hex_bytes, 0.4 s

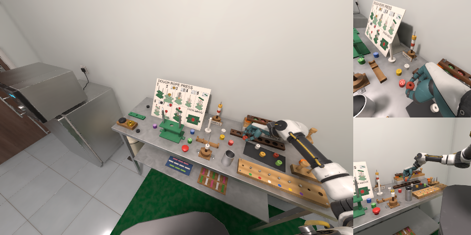R 399 573 462, -45 89 -3, -6 0 100, 8, tips 15 30 124, 16 63 125, 7 44 69, -10 40 60, -21 40 55. Base. Camera 688, 0 67 74, 100 0 0

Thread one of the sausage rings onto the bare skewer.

C697D683E8D6808650FFF8008008008008008008018017DA80180C7DD7F68087DD800800800
